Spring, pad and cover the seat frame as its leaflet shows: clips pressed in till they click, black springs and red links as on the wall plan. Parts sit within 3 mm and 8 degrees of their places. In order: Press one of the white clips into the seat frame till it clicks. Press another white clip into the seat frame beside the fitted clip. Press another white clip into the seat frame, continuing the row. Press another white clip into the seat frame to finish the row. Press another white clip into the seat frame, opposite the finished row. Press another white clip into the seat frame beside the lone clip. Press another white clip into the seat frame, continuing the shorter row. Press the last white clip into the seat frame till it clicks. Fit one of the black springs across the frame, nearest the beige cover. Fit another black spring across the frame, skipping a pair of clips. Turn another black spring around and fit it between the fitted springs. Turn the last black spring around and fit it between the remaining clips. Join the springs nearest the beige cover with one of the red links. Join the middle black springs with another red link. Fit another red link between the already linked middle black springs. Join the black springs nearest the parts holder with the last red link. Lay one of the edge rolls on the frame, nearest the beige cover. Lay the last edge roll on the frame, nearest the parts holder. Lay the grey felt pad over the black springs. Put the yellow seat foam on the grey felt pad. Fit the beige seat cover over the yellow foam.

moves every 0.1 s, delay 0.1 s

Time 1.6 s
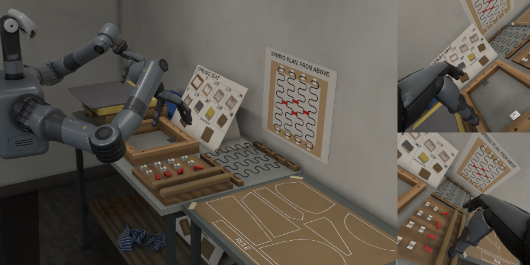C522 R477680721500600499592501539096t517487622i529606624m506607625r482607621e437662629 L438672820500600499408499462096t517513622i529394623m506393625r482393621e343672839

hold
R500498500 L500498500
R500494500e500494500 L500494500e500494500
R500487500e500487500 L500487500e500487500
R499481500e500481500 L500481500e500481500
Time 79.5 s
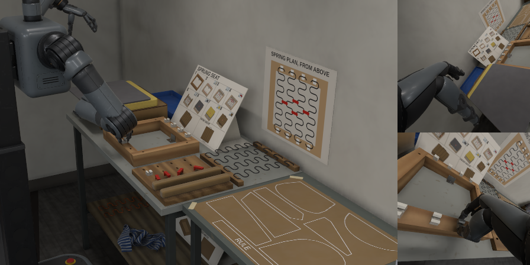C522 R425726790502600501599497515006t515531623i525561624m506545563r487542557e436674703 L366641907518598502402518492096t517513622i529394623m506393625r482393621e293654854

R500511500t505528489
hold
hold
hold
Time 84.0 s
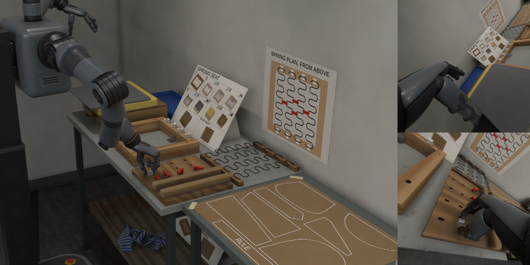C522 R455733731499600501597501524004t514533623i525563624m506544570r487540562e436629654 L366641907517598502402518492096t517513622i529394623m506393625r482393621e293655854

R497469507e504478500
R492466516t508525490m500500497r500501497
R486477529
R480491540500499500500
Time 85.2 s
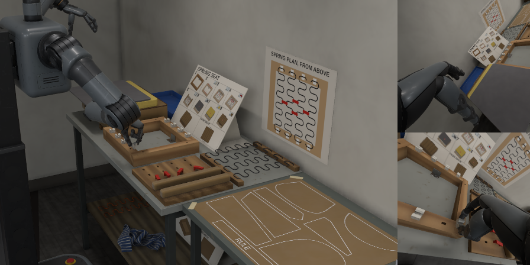C522 R437720769499600501597501525005t514533623i525563624m506545564r487542557e442657677 L366641907517598502402517492096t517513622i529394623m506393625r482393621e293654854

R494500512t509525490i498474488r500501499
hold
R500500500
hold
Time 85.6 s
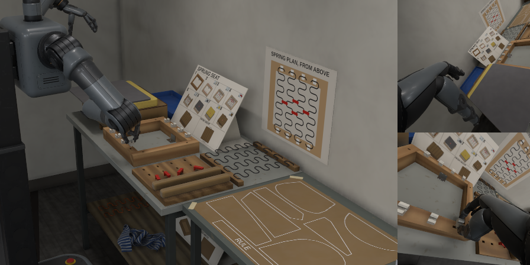C522 R434720775499600501597501525005t516533623i525563624m506545564r486543556e442661683 L366641907517598502402517492096t517513622i529394623m506393625r482393621e293654854

hold
R499503500500502498500
R498505500500504496500
R498506500
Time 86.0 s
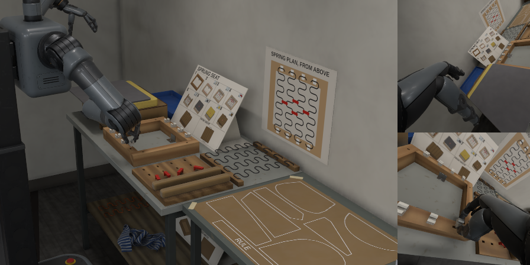C522 R434721775500600501597500524005t516532623i525563624m506545564r486543556e441662684 L366641907517598502402518492096t517513622i529394623m506393625r482393621e293654854

R499505500
R500505500
R500505500
hold
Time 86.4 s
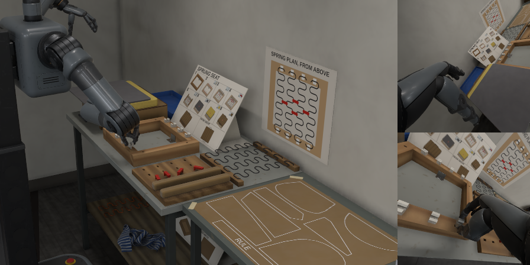C522 R433723775502600501598497522005t516532623i525563624m506545564r486543556e440664685 L366641907517598502402518492096t517513622i529394623m506393625r482393621e293654854

hold
hold
R500503500500504499500t507527489i498472487
R500506501500507499500
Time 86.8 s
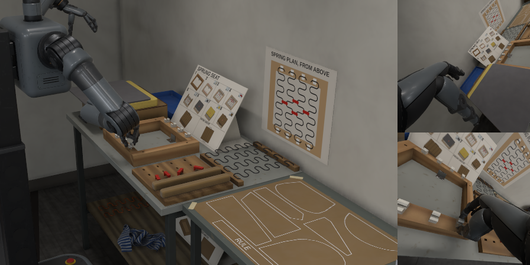C522 R433724775502600501598497521005t516532623i525563624m506545564r486543556e440664685 L366641907517598502402518492096t517513622i529394623m506393625r482393621e293654854

R500508501
R500509500500502500500
R500511500
R501512500
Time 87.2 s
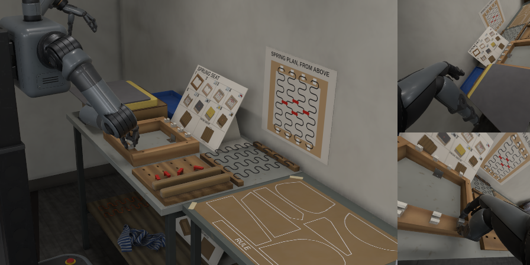C522 R433726775504600502599496515005t515533623i525563624m506545564r486543556e438667686 L366641907518598502402518492096t517513622i529394623m506393625r482393621e293654854

R501512500t505528489i498473488
hold
hold
hold
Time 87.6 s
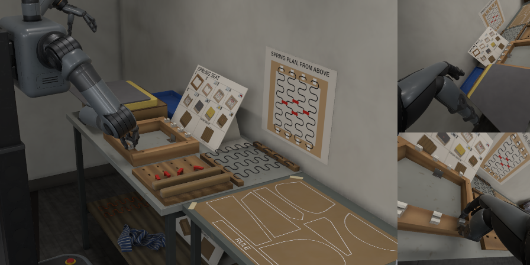C522 R433726775504600502599496515004t513533623i525563624m506545564r486543556e438667686 L366641907518598502402518492096t517513622i529394623m506393625r482393621e293654854

R501505499t505521493i498479492e503499501
R501498499t502507498i500493498e504497501
R501491500t500499500i500500499
R500483500t500499500i500501500
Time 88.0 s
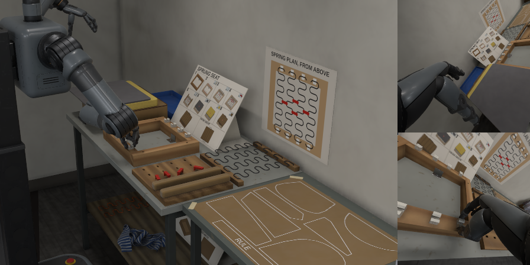C522 R433725775503600501599497515007t514531623i525564624m506545564r486543556e439667687 L366641908517598502402517492096t517513622i529394623m506393625r482393621e293655854

R499475500t500499500i500502500
R499475499t501494500i501505501m500499502r500499502
R500485500t502488500i501511500m500500506r500498506
R501495500t502484500i501515500m500500506r500498508
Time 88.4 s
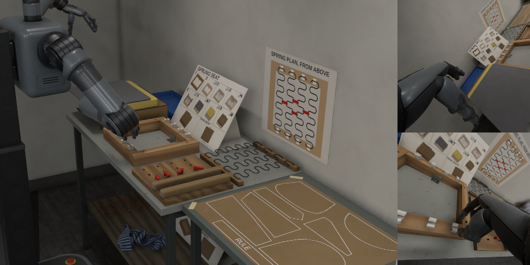C522 R433716775503600502599497515011t514528623i525567625m506544565r487542557e440665686 L366641907518598502402518492096t517513622i529394623m506393625r482393621e293654854

Ri501511500m500500506r500498506
R500500500t501493500i500505500m500500505r500499505
Rm500499504r500500503
hold
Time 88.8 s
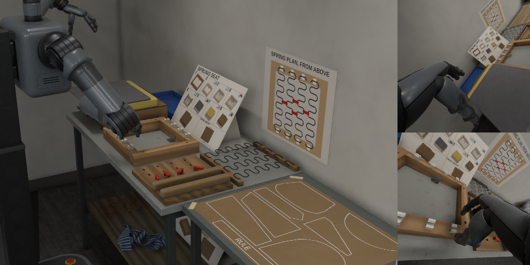C522 R433716775503600501599497515031t516514623i526579625m506544573r487540565e440665686 L366641907517598502402517492096t517513622i529394623m506393625r482393621e293654854

Rt500496501i500505501m500500506
Rt500488502i501510502m500503523
Rt501481500i502520500m500526543
Rt501480498i502519499m500558543
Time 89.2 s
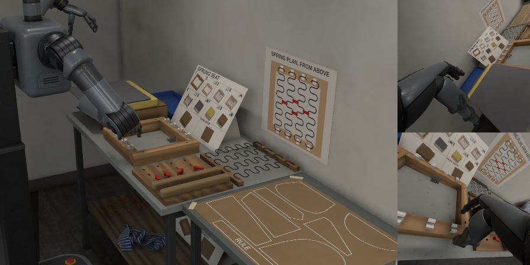C522 R433716775503600501599497515044t516505625i527587626m506544590r487540566e440665686 L366641907517598502402518492096t517513622i529394623m506393625r482393621e293654854

Rt501485497m500558525
Ri501508498m500533505
Rm500514499
hold
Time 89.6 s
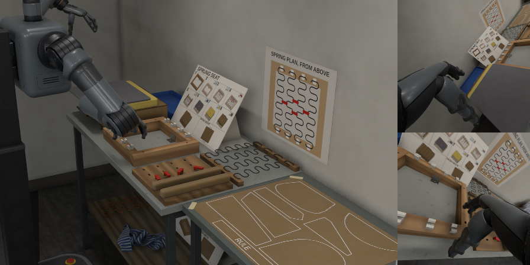C522 R433716775503600501599497515096t517488622i529605624m506602625r487540566e440665686 L366641907517598502402518492096t517513622i529394623m506393625r482393621e293654854

hold
R512498498500498500500t500509502i500497501m500497500
R525495497500496500500t500511502i499492502m500490500e512481488
R537492496500495500500i499489501m500489500e516472484
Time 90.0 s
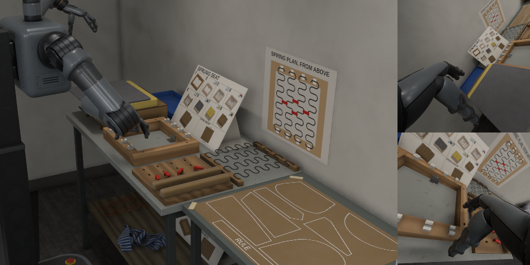C522 R436715775503600501598497517096t517492623i529605624m506605625r487540566e440664685 L366641907518598502402518492096t517513622i529394623m506393625r482393621e293654854

R545490494500494501500i499494500m500495500
R549489493500493501500i500497500m500497500
R550488493500492500500t500502500i500501500
R551488494501492500500t500507501i500498501m500496500r500500498
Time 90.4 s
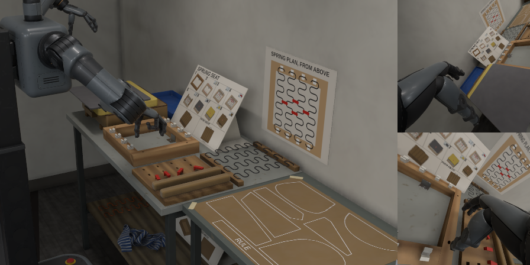C522 R456711772502600501596498527081t517498624i528596625m506596625r487540566e446651678 L366641907517598502402518492096t517513622i529394623m506393625r482393621e293654854

R551488494501493500500t500501500i500499500m500499500r500500501e508466487
R551488493500493500500t500504500i500497500m500498500r500500499
R551488494500493500500t499497499i500500499m500501500r500500501
R551489497501493500500
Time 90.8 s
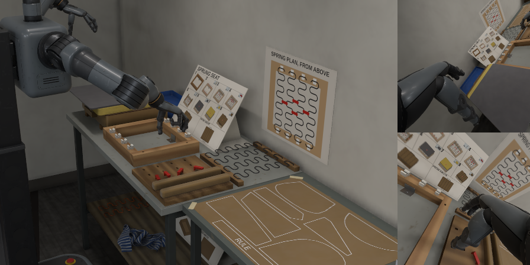C522 R478706770502600501593498538075t517503624i528594625m506594625r487540566e450637672 L366641907517598502402518492096t517513622i529394623m506393625r482393621e293655854

R551489499501493500500
R551489503500494500500t500498500
R551490508500495500500
R549490513500497500500e513496520
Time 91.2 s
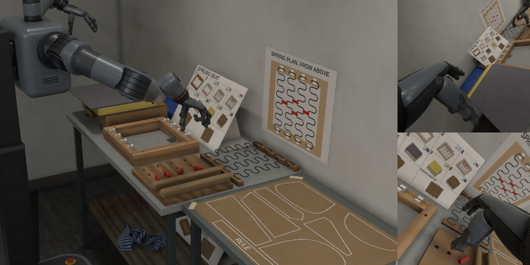C522 R500702771501600502588498547079t517499624i528595624m506594625r487540567e452630673 L366641907517598502402518492096t517513622i529394623m506393625r482393621e293655854

R548491517500498500500
R546492521500498500500
R544493524
R541493526
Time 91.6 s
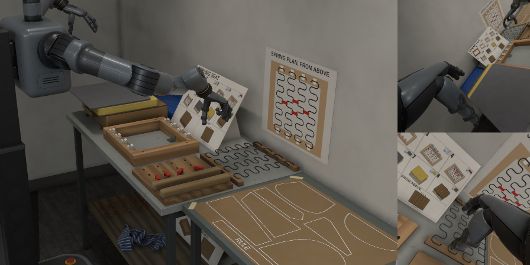C522 R521698779501600502586499550080t517499624i528595624m506594625r487540567e458631684 L366641907517598502402518492096t517513622i529394623m506393625r482393621e293654854

R538494526
R533495523
R527496519e505499532
R515498510
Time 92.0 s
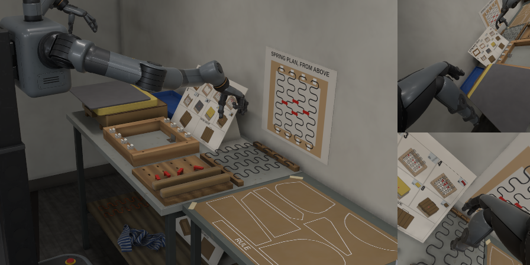C522 R537696789501600502586499550080t517499624i528595624m506595625r487540567e463633701 L366641907517598502402517492096t517513622i529394623m506393625r482393621e293654854

R504500503500500499500
hold
hold
hold
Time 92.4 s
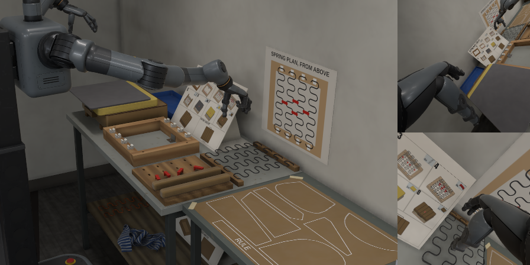C522 R539695791501600502586498550080t517499624i528595624m506595625r487540567e464632706 L366641907517598502402518492096t517513622i529394623m506393625r482393621e293654854

R500500500
R500502500 L500502500
R500507500e500507500 L500507500e501508501
R500514500e500515500 L500514500e502515501
